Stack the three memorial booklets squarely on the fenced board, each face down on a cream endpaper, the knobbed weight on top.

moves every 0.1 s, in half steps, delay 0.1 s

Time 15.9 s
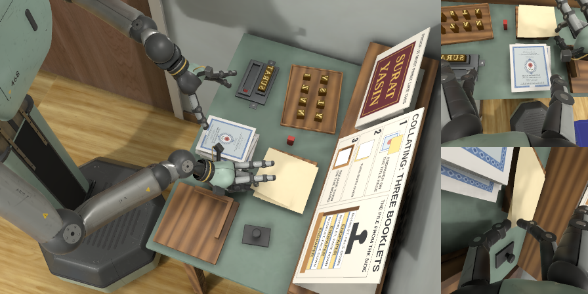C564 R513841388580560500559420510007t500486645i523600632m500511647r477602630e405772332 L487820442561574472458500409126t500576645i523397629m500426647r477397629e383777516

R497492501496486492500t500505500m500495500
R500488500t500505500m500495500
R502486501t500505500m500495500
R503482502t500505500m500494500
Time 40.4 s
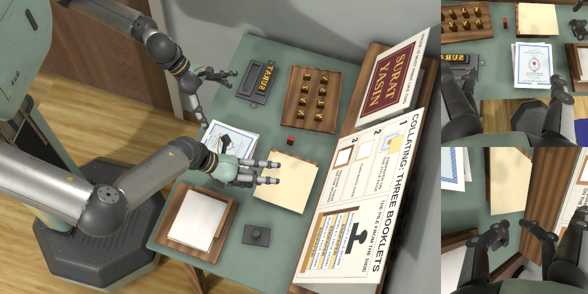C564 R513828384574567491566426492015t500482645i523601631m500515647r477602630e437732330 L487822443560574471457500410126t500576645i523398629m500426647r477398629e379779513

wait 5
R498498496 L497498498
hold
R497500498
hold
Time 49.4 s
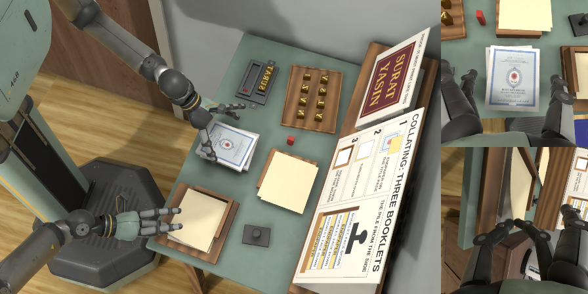C564 R453840354586550510550413505000t500491646i523582643m500506648r477592638e378756293 L493835423555579474458500409126t500576645i523398629m500426647r477398629e393786498

R500498500500496500500 L499530502
R501500498 L499526502
R501498498500498500500 L497520501
hold
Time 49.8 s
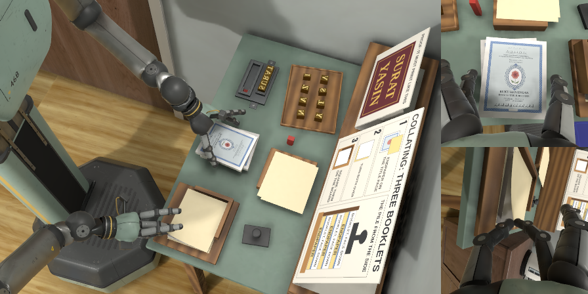C564 R454840354586550511550413506000t500491646i523582643m500506648r477592638e378755292 L493843423555579474458500409126t500576645i523398629m500426647r477398629e393786497

hold
L498500503
Rt500508497i500502499m500489495r500501499 Lt500497500m500503500
Rt500502498i500509495m500497497r500505496 Lt500493500m500507500
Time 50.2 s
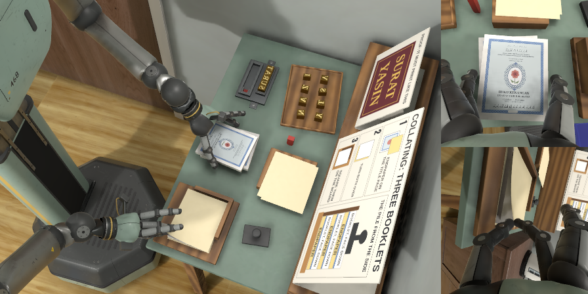C564 R454840354586550512550413507000t500491646i523582643m500506648r477592638e378754292 L493844423556579474458500409126t500576645i523398629m500426647r477398629e393786497

Rt500495498i500517489m500505498r500510492 Lt500490500m500509500
Rt500493499i500516489m500508499 Lt500497501i500501501m500504501r500501501
Rt500492500i500512491m500509500r500506494 Lt500493503i500504504m500514504r500504504
Rt500496500m500505500r500503497 Lt500485504i500506505m500527505r500506505
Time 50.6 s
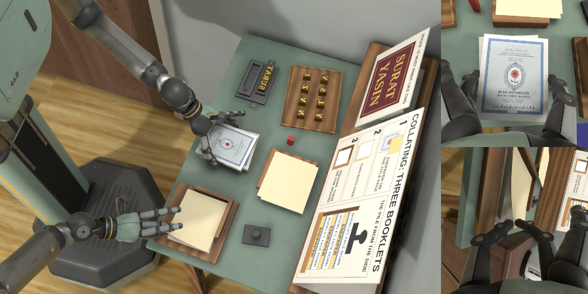C564 R454840354586550512550413507004t500488645i523597634m500510646r477600632e378754292 L493844423555579474458500409119t500569645i523398629m500432647r477398629e393786497

Lt500479504i500506505m500533504r500506505
Li500506505m500531503r500506505
R491498499t500497500m500503500 Lt500479503i500506505m500532502r500506505
R478494493t500496500 Li500507505r500507505
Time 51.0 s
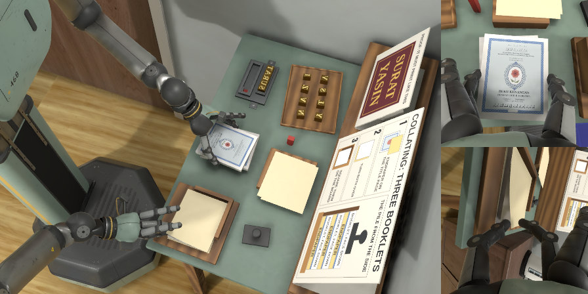C564 R454840354586550512550413507013t500484645i523602629m500515646r477602629e378754292 L493844423556579474458500409115t500568646i523404635m500435648r477404635e393786497

R471490490m500503500 Lm500533502
R469488489
R474492492 Li500503502r500503502
hold
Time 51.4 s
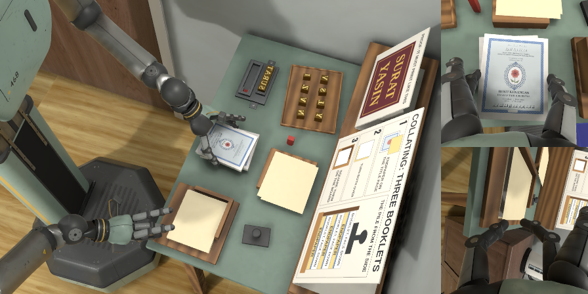C564 R449838351586550512550413507019t500481645i523602629m500518646r477602629e374752289 L493844423556579474458500409115t500568646i523411640m500435648r477411640e393786497

hold
hold
hold
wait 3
R499482502e505490493 L499490502
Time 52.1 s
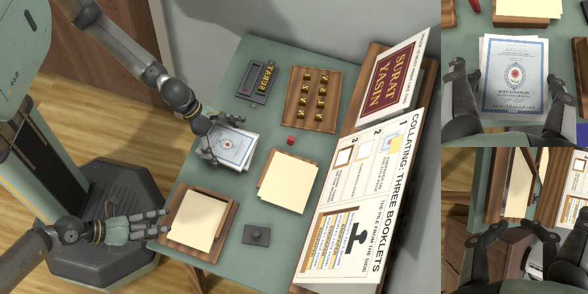C564 R447838351586550512550413507020t500480645i523602629m500518647r477602629e374752289 L493844423556579474458500409115t500567646i523413641m500435648r477413641e393786497

R499464502e502480487 L499480502
R501460503501494498500 L500468500498500499500
R502464504502490497500t500498500m500502500 L498458499
R504466508503486495500t500495500m500506500 L494450498497506498500
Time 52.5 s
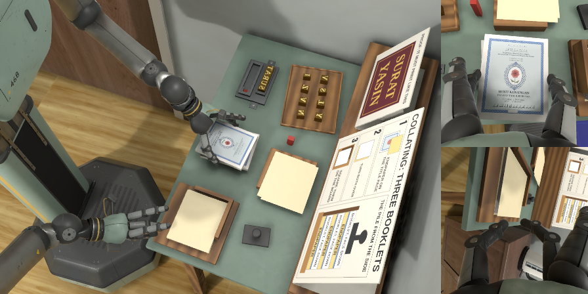C564 R447832351586550514549413507020t500480645i523602629m500518647r477602629e373748286 L493840423556579474458500409115t500567646i523413641m500435648r477413641e393786498

R506468509506486495500t500491500m500509500 L490446493491514496500
R506470509514488497500t500489500m500511500 L490446490488518497500e487498505
R506472509524490500500t500488500m500511500e480474484 L488448489489522495500e494498508
R508472510530492501500t500488500m500511500 L486452488496534485500
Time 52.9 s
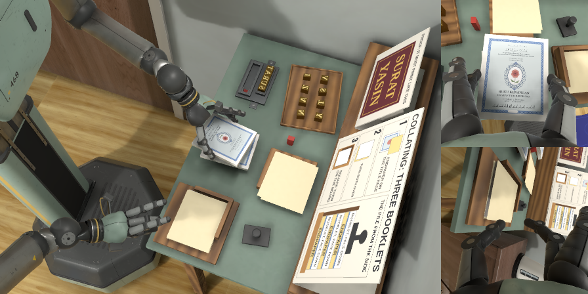C564 R449825353585546525546411506036t500473645i523602629m500526647r477602629e372742283 L491829421555576465450496413115t500568646i523413641m500435648r477413641e390785499

R507474512534492504500t500488500m500511500 L485456487503550478500
R511476512534492506500t500488500m500512500 L486458485508558471500
R512478511538492509500t500487500m500512500 L484460484509564465500
R511480512539492510500t500487500m500512500 L484464484509566458500
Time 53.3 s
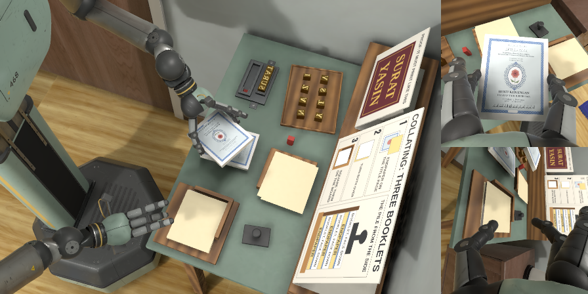C564 R451819356582540541549414487063t500459645i523602629m500540647r477602629e369737280 L488819417551568448424508436115t500568646i523413641m500435648r477413641e393783506

R509482511540490513500t500487500m500512500 L484466482508568452500
R511482512540490515500t500488500m500511500 L482468480507570447500
R511486512539490517500t500487500m500511500 L484470482505570443500
R511488515540488520500t500488500m500511500 L482476480504568437500
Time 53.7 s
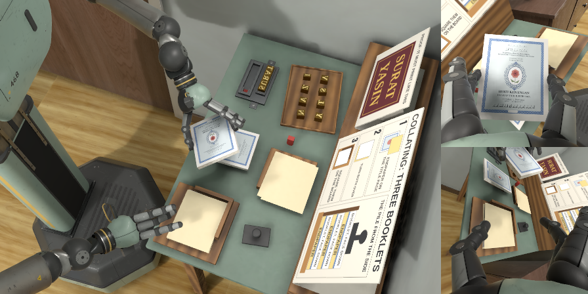C564 R453815358575533557559426466092t500445645i523602629m500555647r477602629e369734278 L485812412541557429411541482115t500568646i523413641m500435648r477413641e401777517

R513488513539488522500t500488500m500511500 L484478482502566433500
R511490512537488523500t500488499m500511499e524502504 L482480480498566428500
R511492512536488525500t500490499m500509499e527506506 L483482479496564425500
R510494514535486526500t500494500m500505500e526510508 L485486480493560422500
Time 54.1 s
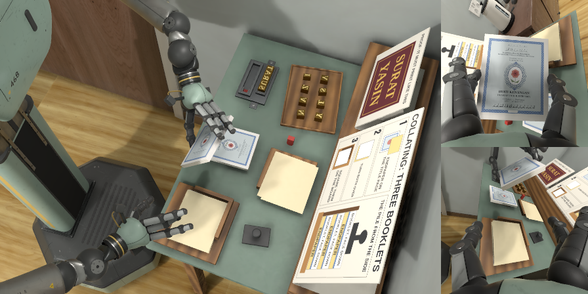C564 R456813362564526572573449454121t500431645i523602629m500569647r477602629e373734279 L481807407524542413444580523115t500568646i523413641m500435648r477413641e409772522

R511494512532486527500t500497500e528510509 L485488480489556424500
R511496512531486529500 L485490480485552422500
R511498512529486529500 L485494480482548420500
R508500513524486529500 L485496480478546422500
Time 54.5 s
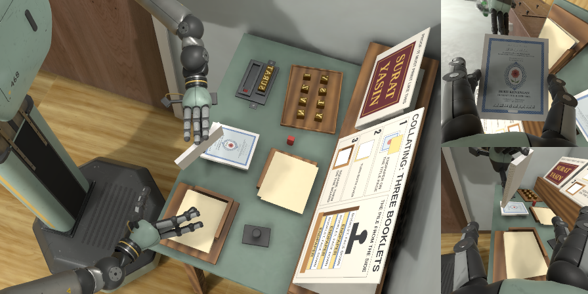C564 R458812365551518584586478453126t500425645i523602629m500574647r477602629e379736281 L478804402505528404510595528115t500568646i523413641m500435648r477413641e420768522

R508500510522488527500 L485498480477542424500
R508498510521488526500 L485498483475536427500
R507498512516488526500 L485500483474534431500
R506498509513490523500 L489500485474528439500
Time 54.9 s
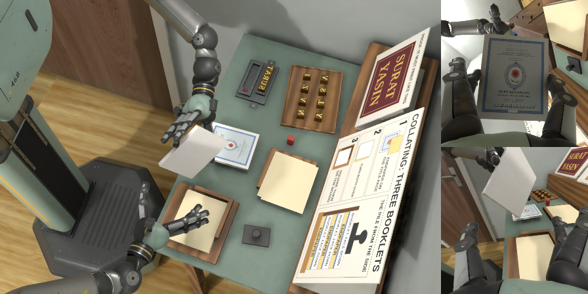C564 R460812367538512592592506461126t500424645i523602629m500574647r477602629e384740284 L474804397485514402567574501115t500568646i523413641m500435648r477413641e431766517

R504498508513492521500 L490498486473526440500
R502500504507494512500 L489498488474522446500
R499498502502498504500 L491498489477518455500
L492500494486510474500
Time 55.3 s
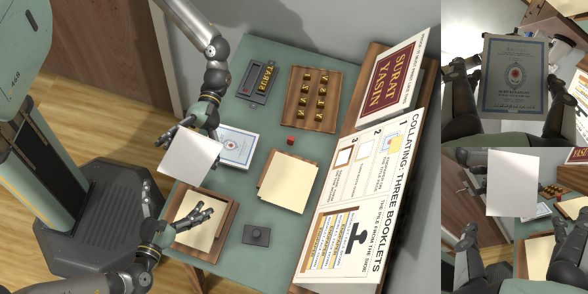C564 R461812369531510595592522468126t500424645i523602629m500574647r477602629e387742286 L472804394470506405590535474115t500568646i523413641m500435648r477413641e441763510

hold
R498498503
hold
L499498502
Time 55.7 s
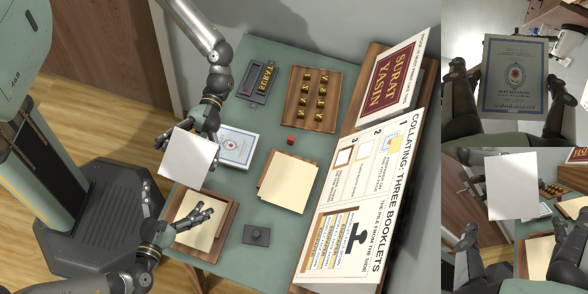C564 R461812369531510595592523468126t500424645i523602629m500574647r477602629e387742286 L471804393467504406592522468115t500568646i523413641m500435648r477413641e444761508

hold
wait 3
Lt500479503m500531502
R503498514
R510498536
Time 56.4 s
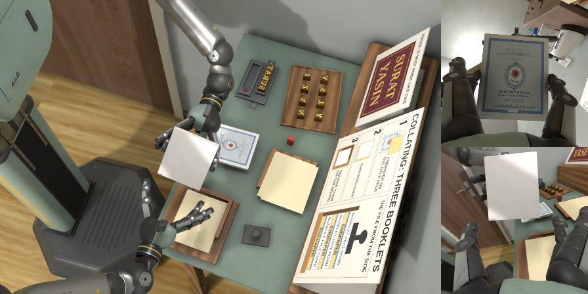C564 R461812369531510595592523468126t500424645i523602629m500574647r477602629e387742286 L471804393467504406592523468115t500568646i523413641m500435648r477413641e444761508

R513498545e524510514
R512498540500502500500e523508513 L499498502
R509500530
R505502528
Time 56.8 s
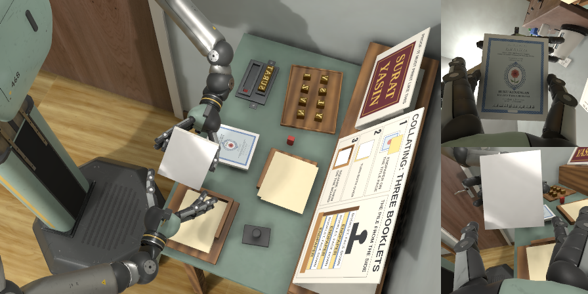C564 R464812377531510595592523468126t500424645i523602629m500574647r477602629e390744289 L471804393467504406592523468115t500567646i523413641m500435648r477413641e444762508

R504500519
hold
R498498503
Rt500502500m500498500
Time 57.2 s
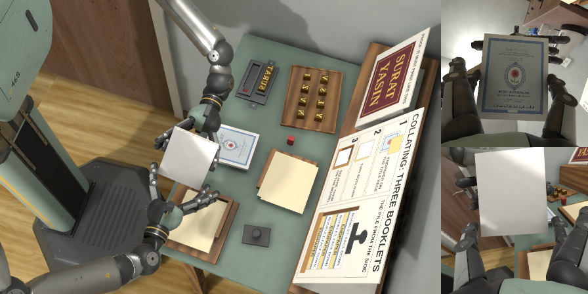C564 R465812381531510594592523467126t500424645i523602629m500574647r477602629e392745290 L471804393467504406592523468115t500567646i523413641m500435648r477413641e444762508

Rt500506500m500495500
Rt500509500m500492500
Rt500510500m500491500
Rt500502501m500497501
Rt500510504i500496504m500482505r500496504
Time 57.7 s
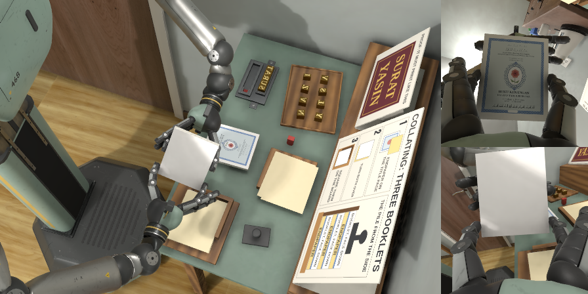C564 R465812381531510594592523467118t500432645i523602629m500567647r477602629e392745290 L471804393467504406592523468115t500567646i523413641m500435648r477413641e444762508

Rt500521505i500494505m500465504r500494505
Rt500527504i500494505m500458502r500494505
Rt500527504i500494505r500494505
Rt500529503i500494505m500458500r500494505
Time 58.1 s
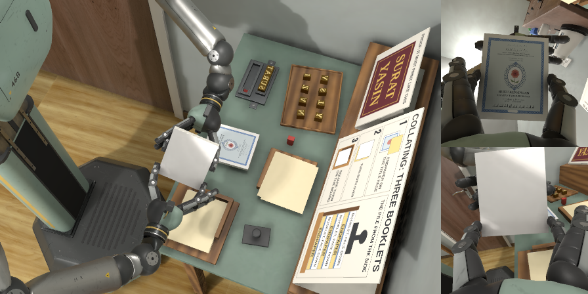C564 R465812381531510594592523467115t500432646i523597634m500564648r477597634e392745290 L471804393467504406592523468115t500567646i523413641m500435648r477413641e444762508

Ri500493505r500493505
Rt500528503
hold
Ri500496502r500496502 Lt500484503m500524503
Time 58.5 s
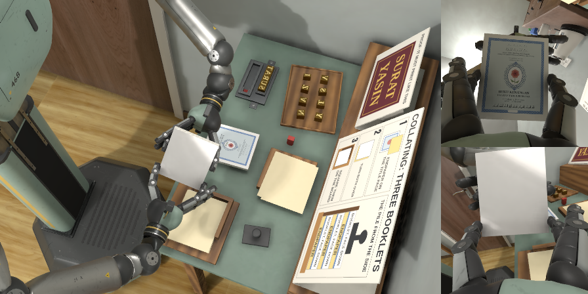C564 R465812381531510594592523467114t500433646i523589640m500565648r477589640e392745290 L471804393467504406592523468115t500567646i523413641m500435648r477413641e444761508

Ri500495503r500495503 Lt500495502m500508502
Lt500501500m500499500
Ri500495502r500495503
hold
Lt500500501m500500501
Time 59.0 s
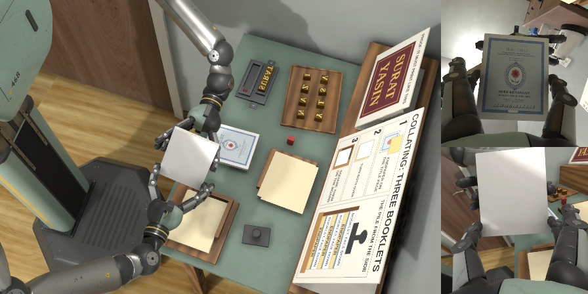C564 R465812381531510594592523467114t500433646i523583643m500565648r477583643e392745290 L471804393467504406592523468119t500570645i523413641m500433647r477413641e444762508

Ri500496502r500499500 Lt500502501m500497501
Lt500504501m500496501
hold
Rr500498501 Lt500501500
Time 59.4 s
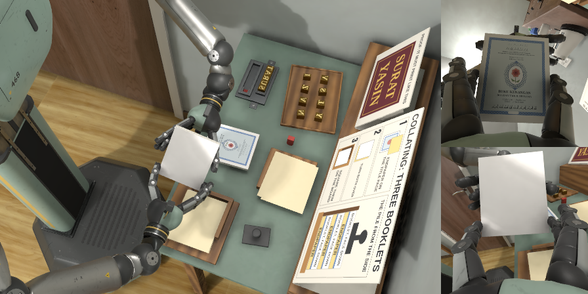C564 R465812381531510594592523467114t500433646i523579645m500565648r477581644e392745290 L471804393467504406592523468126t500574646i523413641m500429648r477413641e444762508

L500498507t500499500m500501500
L514496543
R498500499499500502500 L528496582
R501508491489498502500 L535496601i500495496m500499499r500495496
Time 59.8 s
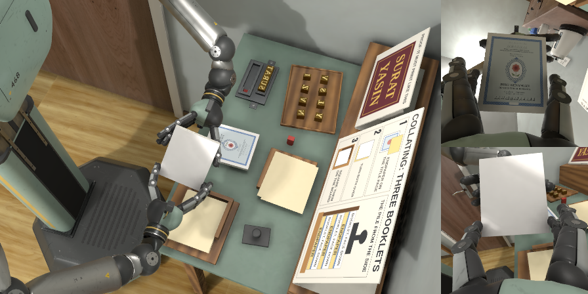C564 R465812380531510594592523467114t500433646i523578645m500565648r477580645e392745290 L474803399467504406592523468126t500574646i523413641m500430648r477413641e444760510

R505516479477498501500 L536494597501500503500t500501499i500492494m500498499r500491494
R507520468469498503500 L524496557512496518500t500502499i500490493m500497499r500490493
R506526463463496504500 L510502517523492537500i500489492r500490493
R508528460459496503500 L505502496531488550500i500492494m500498499
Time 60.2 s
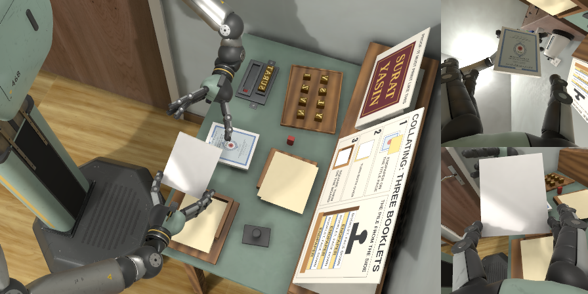C564 R467817375530528591592519464114t500433646i523578645m500565648r477579645e394739288 L480803416469507405590534472126t500575645i523404635m500427647r477404635e445753518

R509530458456496504500 L506502495535484555500r500496496
R509532458455496506500e534452499 L507504497536480561500i500497498r500496496
R508532460455496506500e538456504 L508506498538474565500
R510530461456496504500 L511506498538470569500r500498498
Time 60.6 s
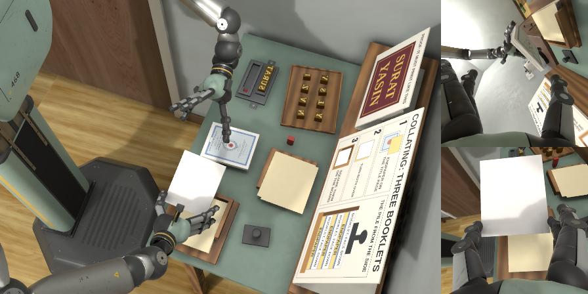C564 R469825366526557578592509462114t500433646i523578645m500565648r477579645e399729286 L482804414476518405567574497126t500575645i523398630m500426647r477402633e440756520

R508528464461496505500 L511506498536466571500
R507524468465498505500 L511506495537462574500
R505520475472498502500e518498510 L512506493536456575500r500494495
R502510487484498501500 L513506495531452572500
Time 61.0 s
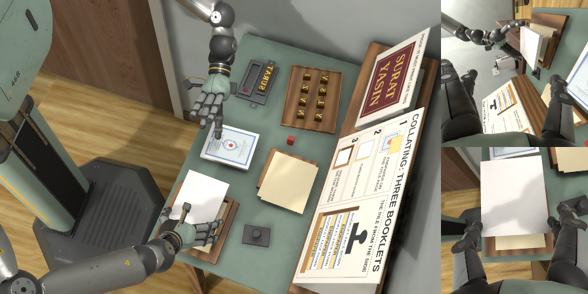C564 R471832358523577559593501463114t500433646i523578645m500565648r477579645e406723288 L486807414488534407514594532126t500575645i523399630m500426647r477403634e434760522

L512506496528450572500r500494495
L512506496525446570500r500498498
L513506495524444567500r500499499
L512506493522444561500
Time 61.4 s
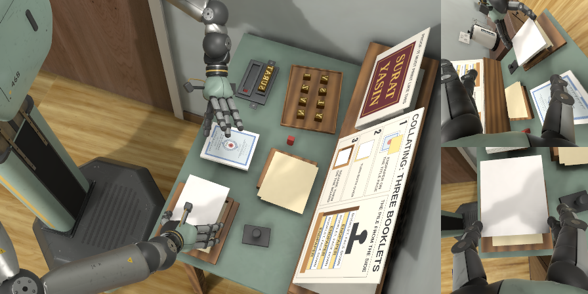C564 R472833357522580556593500463114t500433646i523578645m500565648r477579645e406723288 L489809413501549413450576542126t500576645i523399630m500426647r477399630e430764521

L513506495519442557500r500498498
L511506495514442551500
L511506495511444544500
L511506495510446538500
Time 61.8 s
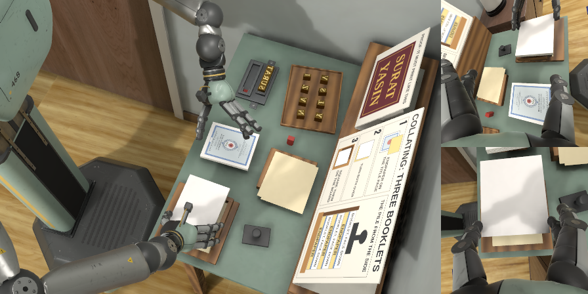C564 R472833357522580556593500463114t500433646i523578645m500565648r477579645e407723288 L493811412514562423411542518126t500576645i523399630m500426647r477399631e427767517

L511504495510454531500
L508504496511468515500
L508504496513482499500
L507504497512490493500
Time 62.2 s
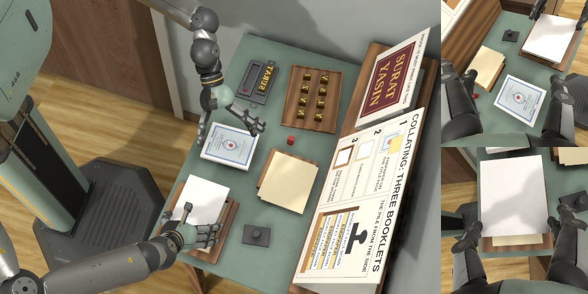C564 R472833357522580556593500463114t500433646i523578645m500565648r477579645e407723288 L496813411524571434403525492126t500575645i523399630m500426647r477399631e427770513

L506502499511494495500
L501502498507496497500
L498500499
hold
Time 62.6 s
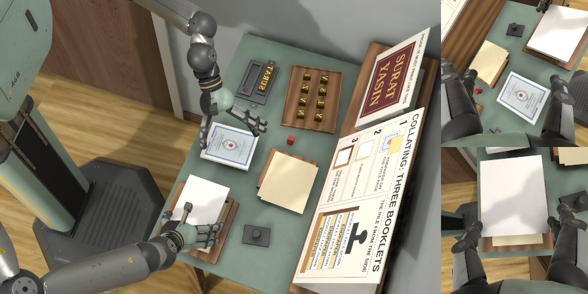C564 R472833357522580556593500463114t500433646i523578645m500565648r477579645e407723288 L497814411529574440405528489126t500576645i523399630m500426647r477399631e428771511

hold
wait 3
R494506491 L492510463
R490516483 L486522425
R489520480 L483526411
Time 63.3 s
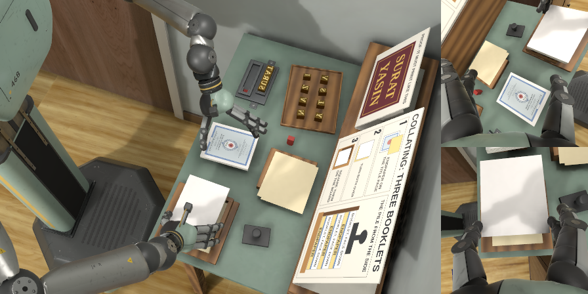C564 R471834356522580556593500463114t500433646i523578645m500565648r477579645e406724288 L496814408528574439405528489126t500576645i523399630m500426647r477399631e428772508

R489518480 L483526411
R491518482 L480528412
R491518484 L483526415
R495518494 L484528421e507510440
